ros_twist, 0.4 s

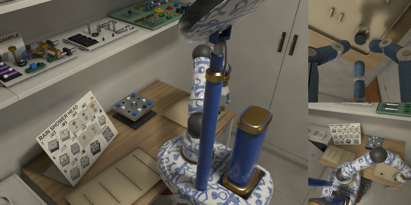R 213 -488 73, 0 0 -100, -3 -100 0, 33, tips 0 -24 147, 21 12 147, -21 12 146. Base. Camera -408 829 1118, 53 -61 -59, -76 -65 -2

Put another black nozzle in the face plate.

twist: {linear: {x: 0.000, y: -0.001, z: -0.022}, angular: {x: 0.00, y: -0.01, z: -0.01}}
gripper: {position: 0.033}
thumb: {thumb_x: 0.000, thumb_y: 0.000, thumb_z: 0.000}
index: {index_x: 0.000, index_y: 0.000, index_z: 0.000}
middle: {middle_x: 0.000, middle_y: 0.000, middle_z: 0.000}
cmd_vel: {linear: {x: 0.000, y: 0.000}, angular: {z: 0.000}}
